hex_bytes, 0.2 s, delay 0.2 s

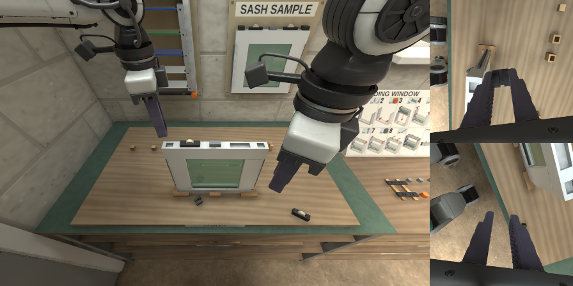R 128 268 161, 0 100 1, 50 -1 86, 25. L -147 273 320, 0 100 1, -26 -1 97, 23. Base. Head 0 46. Camera 568, 0 72 70, 100 0 0

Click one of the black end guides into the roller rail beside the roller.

800800800800800800CE97B977582D8028078D8FF3800800800800800
